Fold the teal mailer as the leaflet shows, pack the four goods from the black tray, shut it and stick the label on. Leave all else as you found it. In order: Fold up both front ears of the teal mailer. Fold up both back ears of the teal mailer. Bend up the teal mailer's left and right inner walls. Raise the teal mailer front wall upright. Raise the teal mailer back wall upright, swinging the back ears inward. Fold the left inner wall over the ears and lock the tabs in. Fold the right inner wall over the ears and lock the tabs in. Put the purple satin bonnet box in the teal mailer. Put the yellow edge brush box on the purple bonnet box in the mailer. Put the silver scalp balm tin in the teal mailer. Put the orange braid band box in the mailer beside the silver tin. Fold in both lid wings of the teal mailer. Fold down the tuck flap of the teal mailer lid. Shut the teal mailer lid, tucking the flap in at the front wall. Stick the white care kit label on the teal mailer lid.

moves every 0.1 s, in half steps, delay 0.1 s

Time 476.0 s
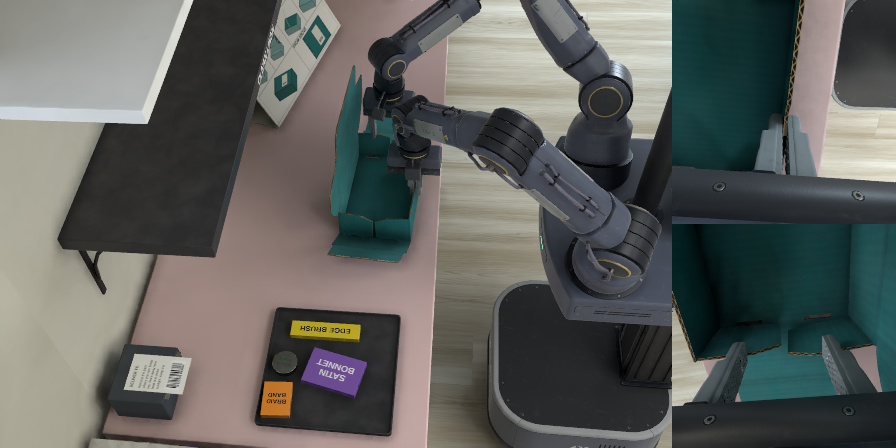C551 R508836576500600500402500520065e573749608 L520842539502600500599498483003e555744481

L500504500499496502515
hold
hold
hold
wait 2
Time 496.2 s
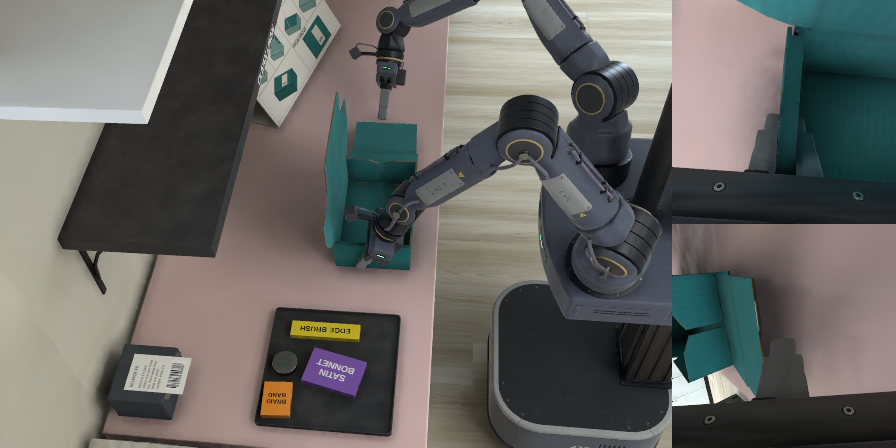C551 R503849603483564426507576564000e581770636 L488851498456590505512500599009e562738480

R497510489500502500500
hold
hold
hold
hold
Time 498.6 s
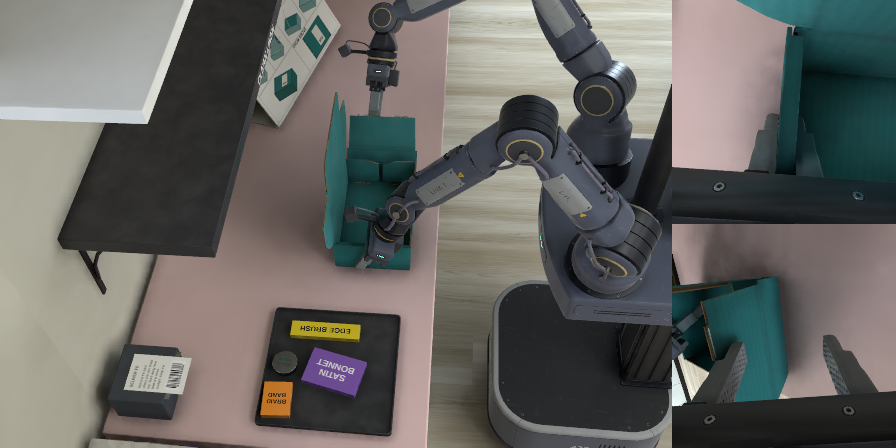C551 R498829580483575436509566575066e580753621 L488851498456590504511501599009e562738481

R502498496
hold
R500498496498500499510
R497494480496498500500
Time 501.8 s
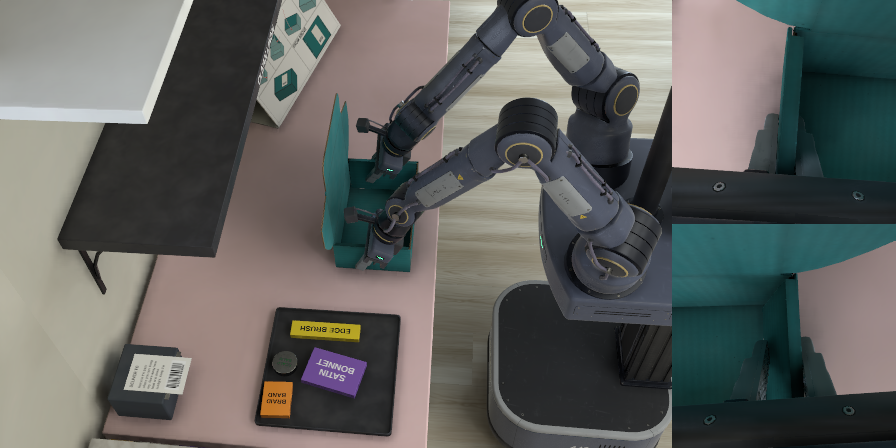C551 R495845557456588518510485598026e574738563 L488851498457590505513501599009e562738480

R502506505486502502490
R501504503478502502490
R500504500478502502490
R501502503487502502492
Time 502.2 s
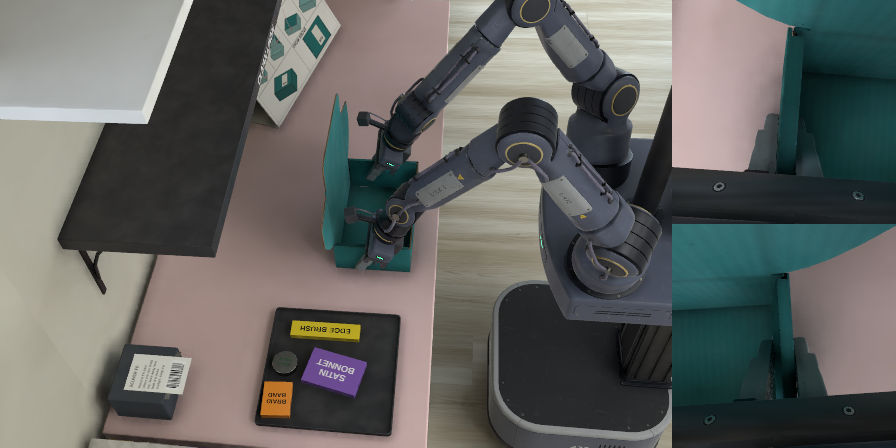C551 R495845557455589507512498599014e574738569 L488851497456590505513501599009e562738480

R502502501497500501494
R501502498500500500495
R501502498500500500495
R501506498503500499497
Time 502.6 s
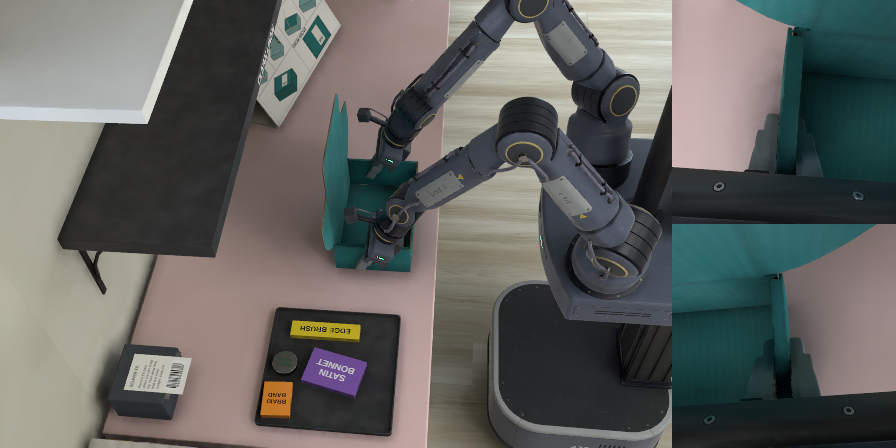C551 R495845557455589504512502599010e574738572 L488851497456590505513501599009e562738480

R502520501513498498500
R503534504522498496500
R503538504520500497500
R504532502513500498497
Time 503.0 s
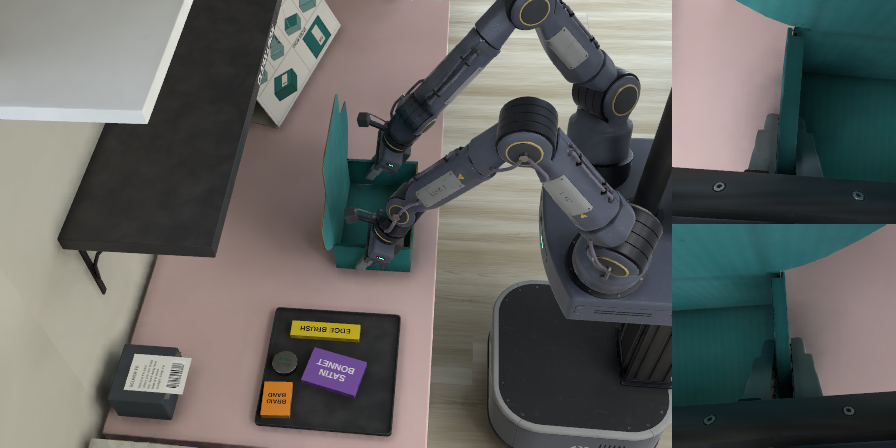C551 R495847557455589511511493599013e574738567 L488851497456590505512501599009e562738480

R503524499506500497497
hold
R503510499
R503508499505500498507
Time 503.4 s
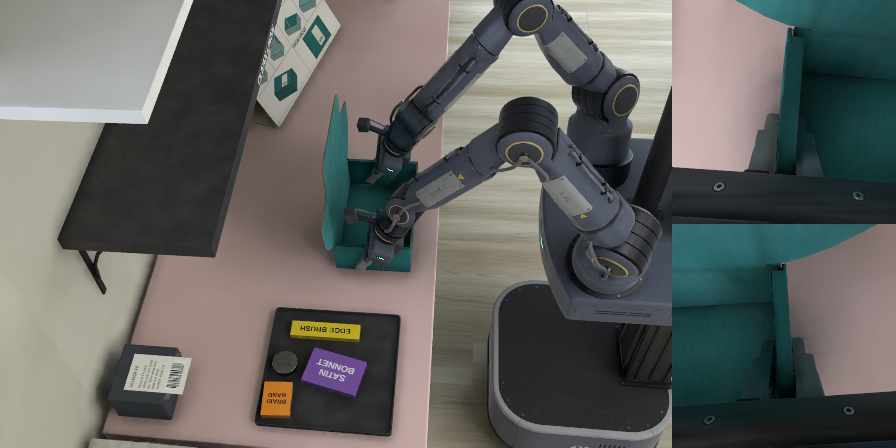C551 R495849558455589512511492599014e572740564 L488851497456590505512501599009e562738480

hold
hold
R503518499
R503532499
R503540499505502498507
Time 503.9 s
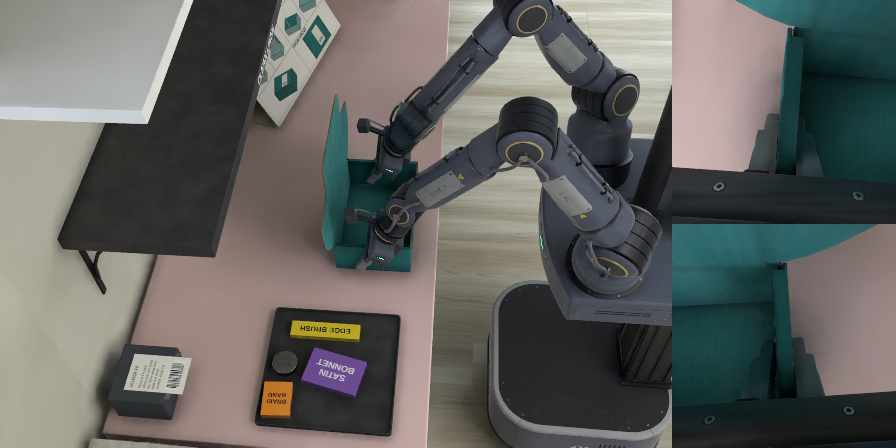C551 R495850558455589513511491599015e572740564 L488851497456590505512501599009e562738480

R504544500
R503542499
hold
R498498499501500503500 L500500500500500500500
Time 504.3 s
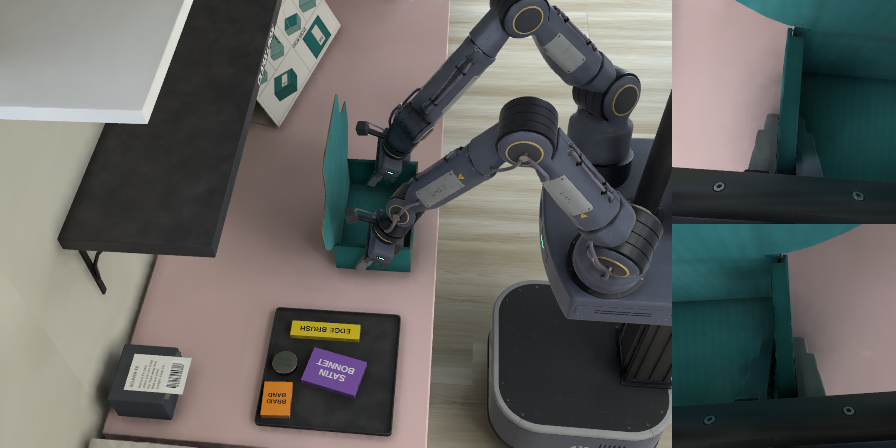C551 R495851558458590512511492599015e570741565 L488851497456590505512501599009e561738480

hold
hold
hold
hold
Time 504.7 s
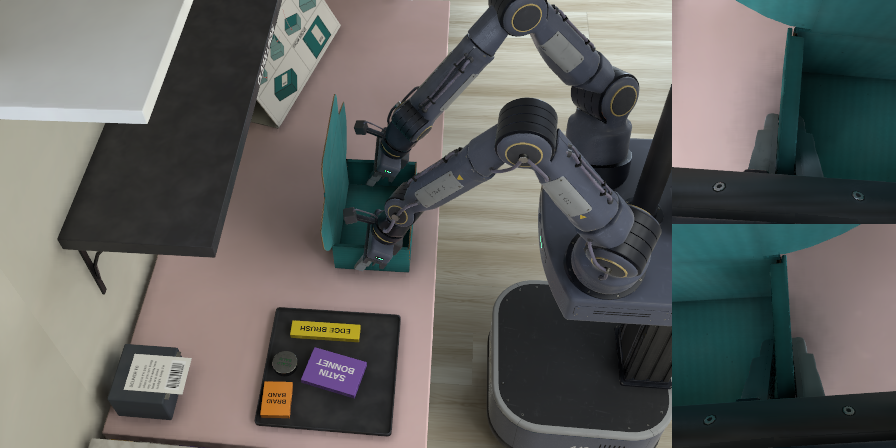C551 R495851557458590511511493599014e571741566 L488851497456590505512501599009e562738480

R506500497495504506511 L504498500501502503515
R510498494489506508513 L506496501503502504517
R513496498492504507500 L506494501
R510496498 L506492501
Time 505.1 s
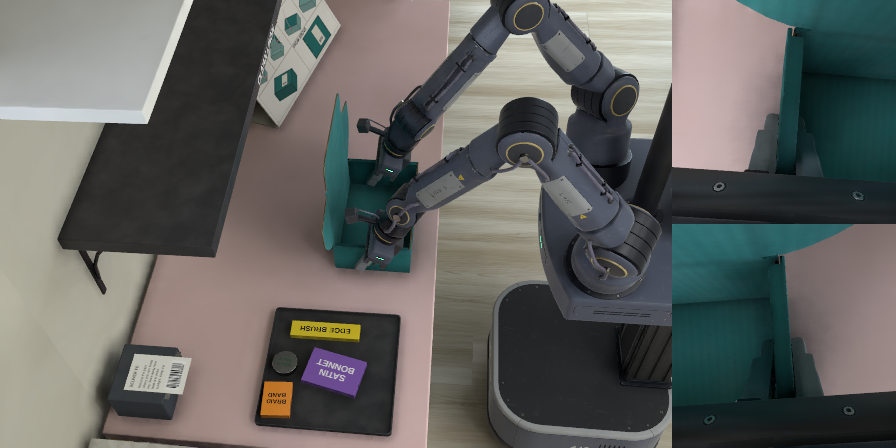C551 R495851557456589508513497599013e572740567 L488851497455589506513500599009e562738479

R506496501
L505498498
hold
hold
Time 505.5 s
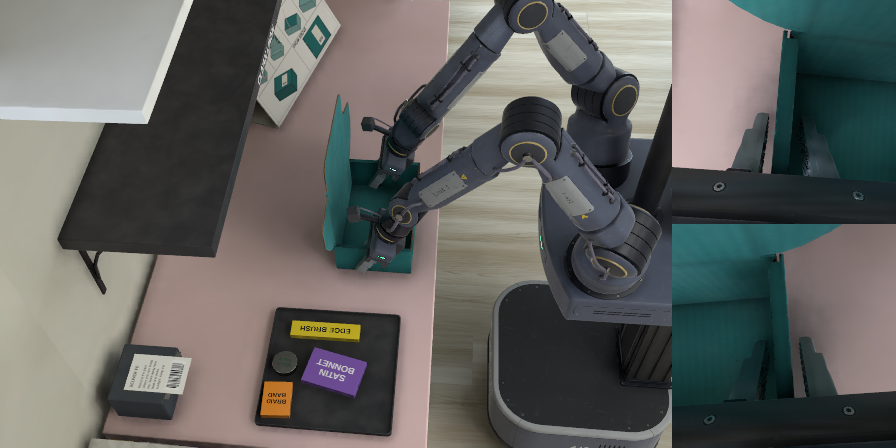C551 R497850556455589507513499599027e573739566 L489850497455589506513500599026e563737479

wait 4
R503500504
hold
hold
hold
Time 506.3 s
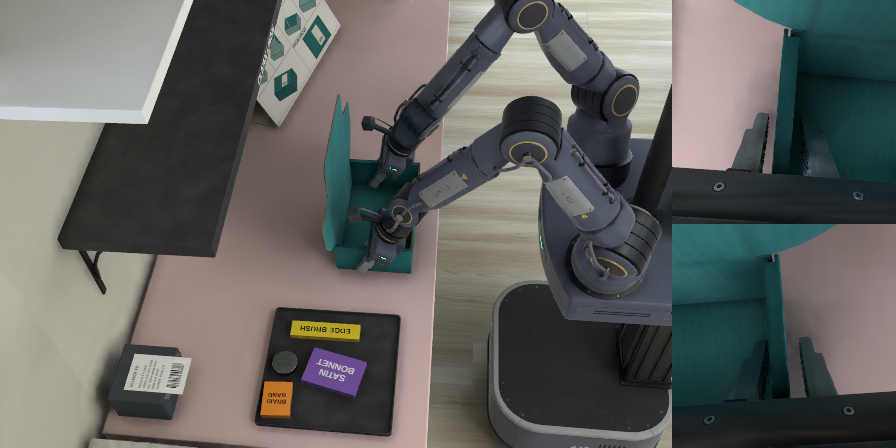C551 R497850557455589508513498599027e573739566 L489850497455589506513500599026e563737479

R513472498 L513468498
R525444495 L525436495499500497540
R535422493 L536410492498500486540
R537418494 L541404490495500470540
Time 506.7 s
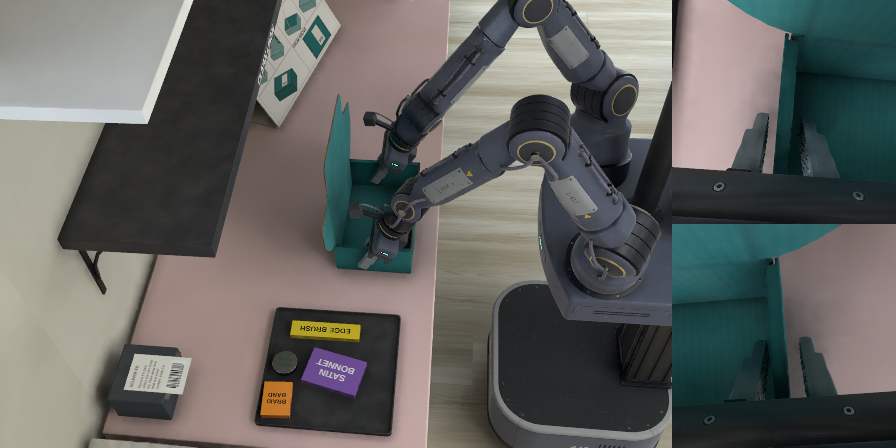C551 R499845557454589507513499599027e577736568 L491844497455589506513500599026e568734476

R534414504 L547402484494502461540
R535416516500498500508 L558410480492502455540
R531428539503486495500 L563436474493502453540
R527438557505470491500 L560460472495502454537
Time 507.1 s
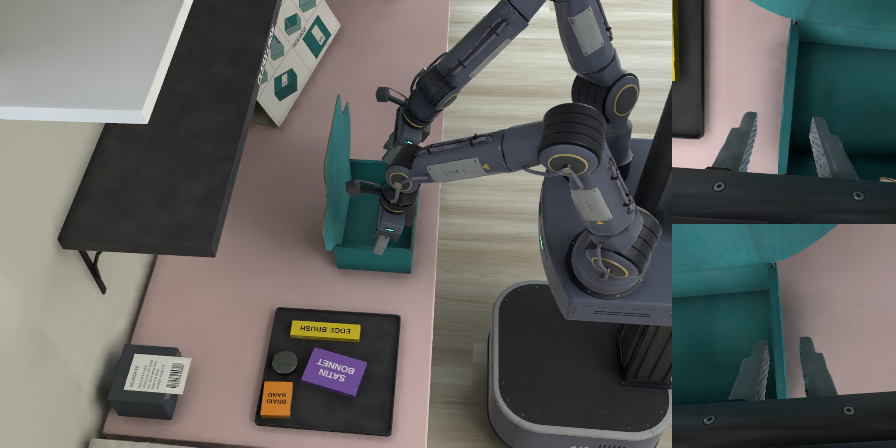C551 R506828557454589507513498599027e591728576 L501825494478598503514500599053e577729466

R519452575509456487500 L537484481496502469500
R515460583512448486500
R513468588512444486500
R509474586510444485500
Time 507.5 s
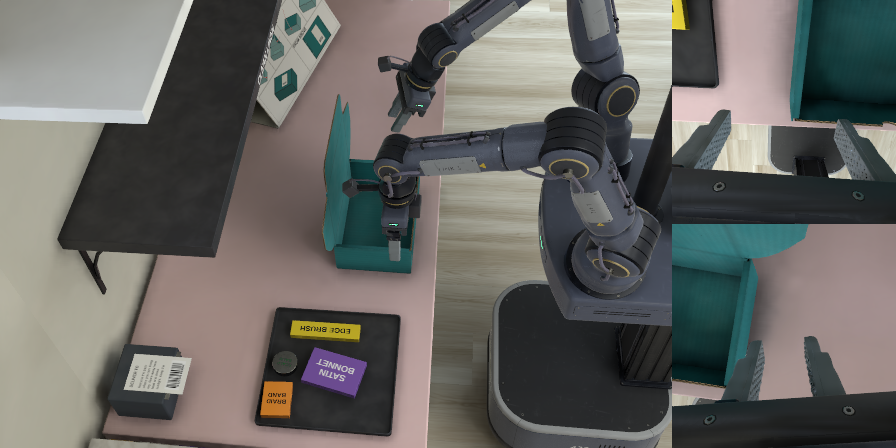C551 R510817572461592501485493599035e600727592 L508820490500600501515500599090e576730465

R505476590511444483500
R503476590513444484500
R502478587512444486500
R501478589512444486500
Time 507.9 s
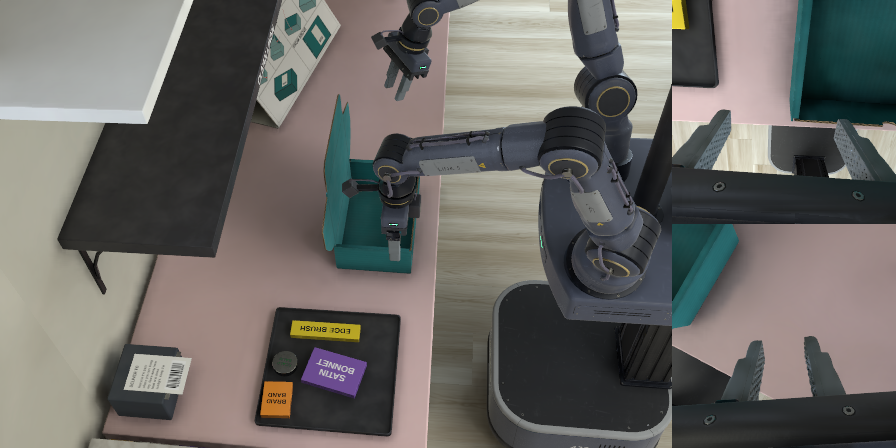C551 R511812590472596494447490584035e601729600 L508820490500600500515500599090e576730465

R499480592512444486500
R499480588512446486500
R501480589513444484500
R501478589513444484500
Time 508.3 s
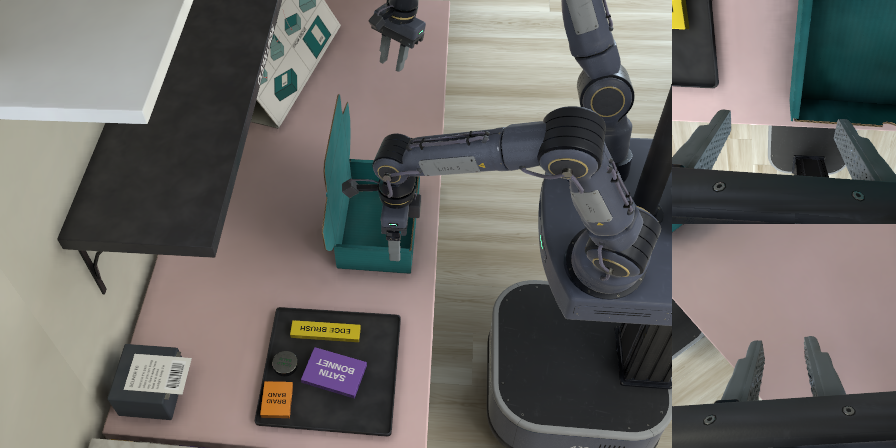C551 R510808609485599493418491556035e596733605 L508820490500600500515500599090e576730465

R500480581512444486500
R500484570511448488500
R502490539506468492500
hold
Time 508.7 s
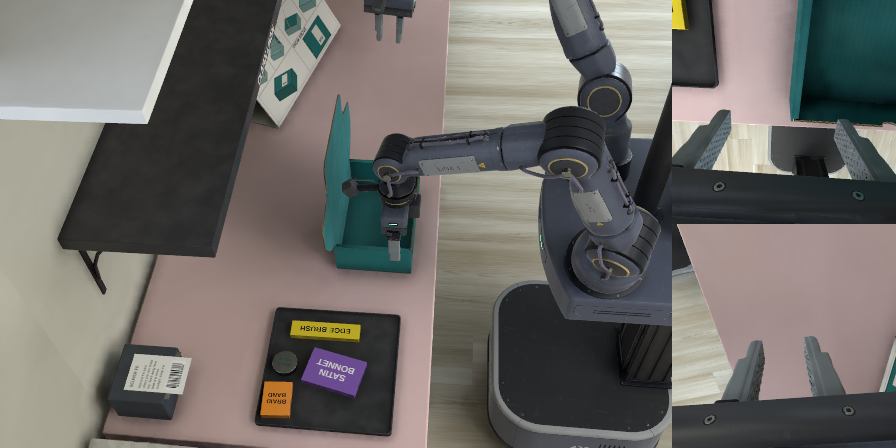C551 R510804626497600498402497520035e588739609 L508820490500600500515500599090e576730465

hold
R501498498
hold
hold
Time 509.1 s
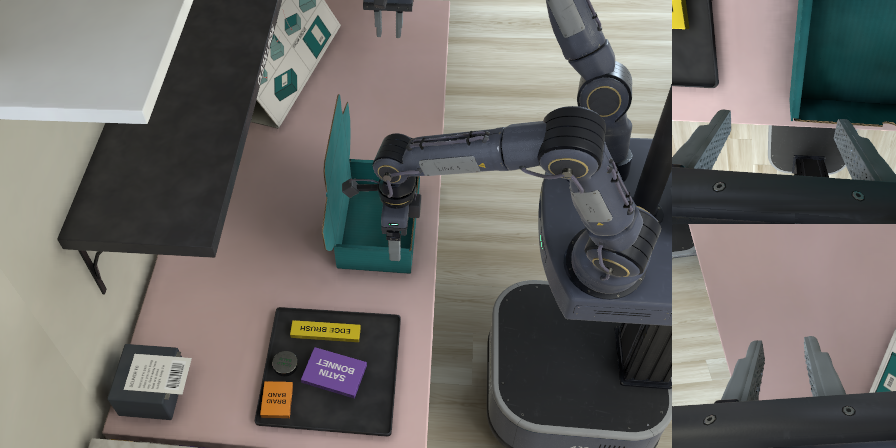C551 R510803628498600499401499515035e587739609 L508820490500600500515500599090e576730465

hold
R502498496
L502500496
hold
hold
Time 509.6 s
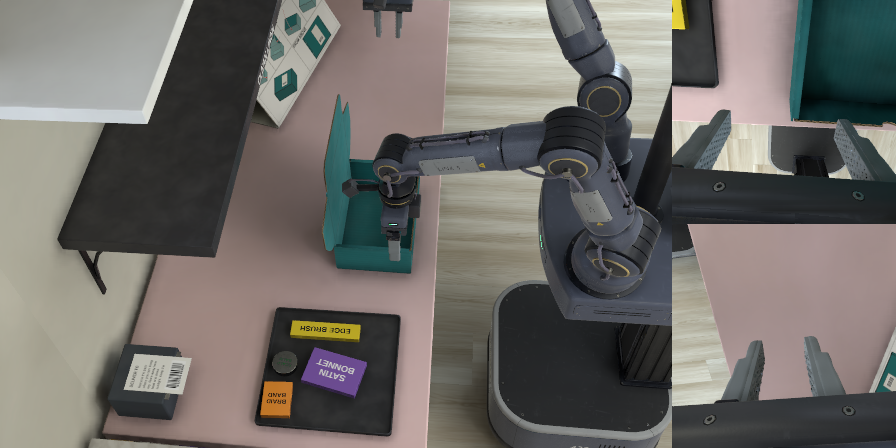C551 R509803628498600499401499515035e587739609 L508820490500600500515500599090e576730465

hold
R501498498 B500501500
B503507500
B507519500
B512533501
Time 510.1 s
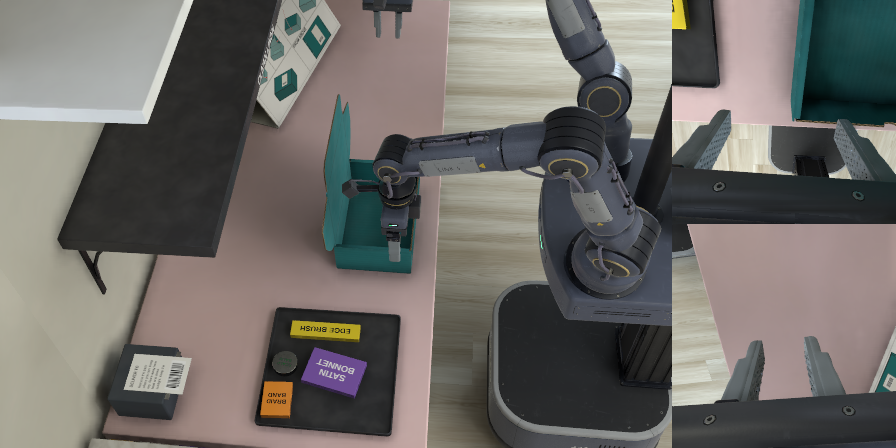C551 R509803627498600499401498515035e586739609 L508820489500600500515500599090e576730464

B517545501
B520553502
R503498499 B522558501
B522560502
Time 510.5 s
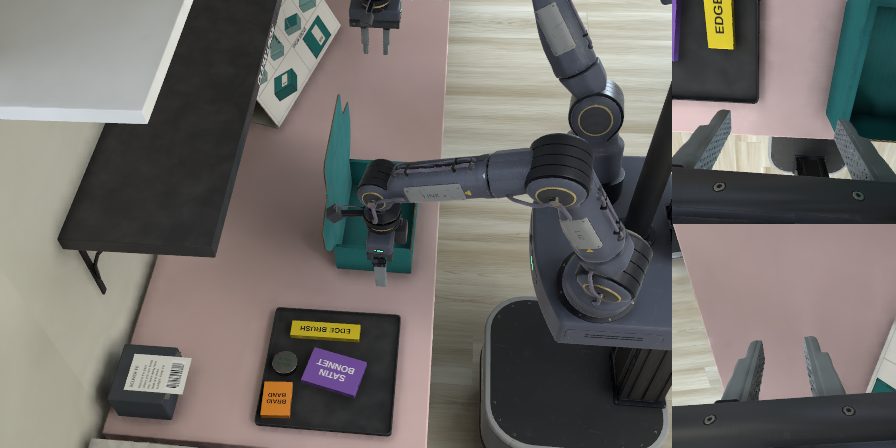C551 R500803610498600499401499514035e577739592 L500820473500600500515500599090e567730448

B520555501
B518550502
B514539501
B510527501
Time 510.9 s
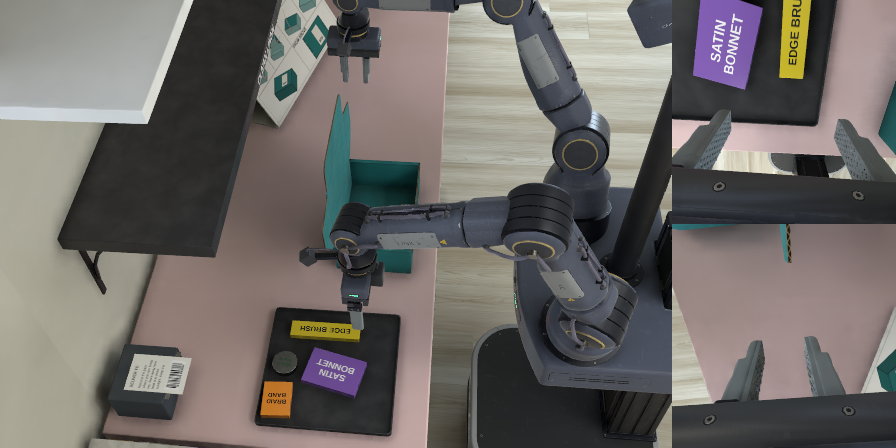C551 R489803588498600499401499514035e566739570 L489820450500600500514500599090e557730425

R504500505500498500500 B505513500
R504500505
R503500504500500500500
hold
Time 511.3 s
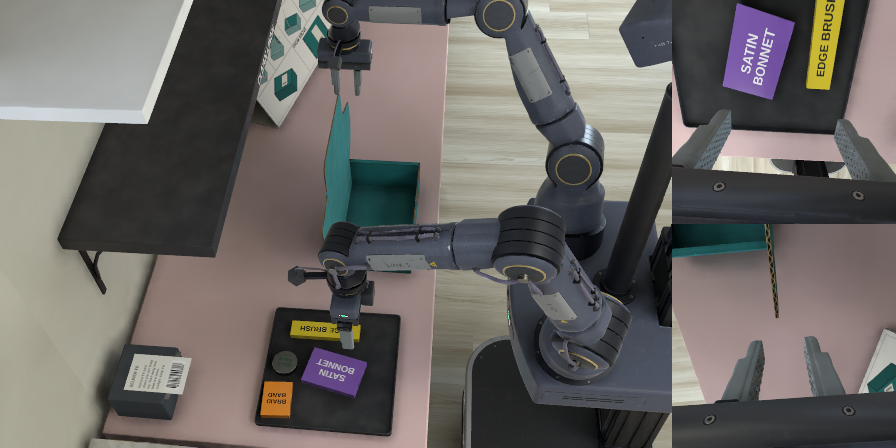C551 R485803581499600499401499513035e563739563 L485820443500600501514499599090e553730418

hold
hold
hold
hold
